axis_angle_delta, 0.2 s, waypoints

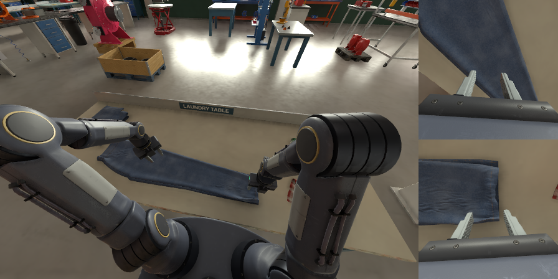R 359 -158 906, 7 0 -100, 0 -100 0, 60. L 396 369 977, 14 -7 -99, 74 -65 16, 49. Base. Head 11 49. Camera 49 17 1582, 65 13 -75, 20 -98 0

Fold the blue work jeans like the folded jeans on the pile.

right position: -0.3 0.1 -0.2; rotation: -0.31 -0.95 0.00 1.1; gripper: 6.0
left position: 1.7 -4.5 0.3; rotation: 0.10 0.50 -0.86 7.6; gripper: 5.3
base: 0.0 0.0 0.0
